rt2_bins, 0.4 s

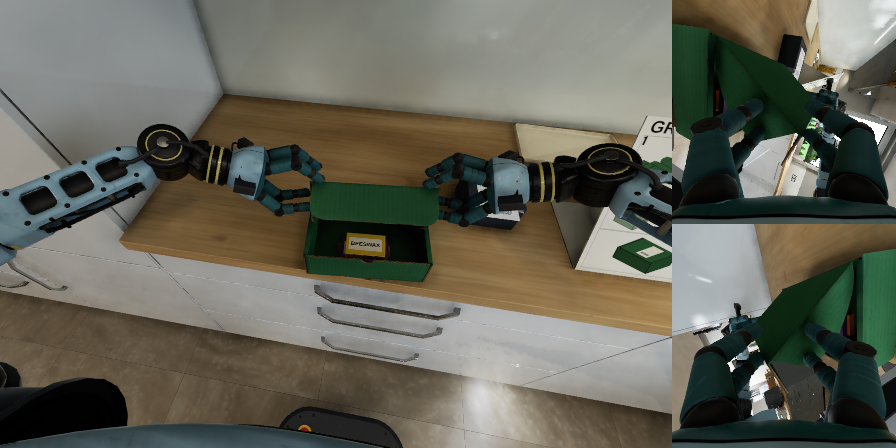R 497 -99 178, 7 91 -40, -18 -38 -91, 43, tips 19 -30 131, 19 30 131, -19 30 131, -19 -32 131. L 476 119 179, 23 -89 -40, 24 -34 91, 43, tips 18 30 131, 19 -29 131, -19 -31 131, -19 31 131. Base. Head 10 54. Camera 126 12 563, 58 10 -81, 17 -99 0

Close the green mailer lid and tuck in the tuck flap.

0 117 124 115 90 107 159 137 128 125 128 128 131 128 128 132 128 128 125 128 117 130 115 169 114 98 137 128 130 128 128 125 128 128 124 128 128 131 128 128 128 128 128 128
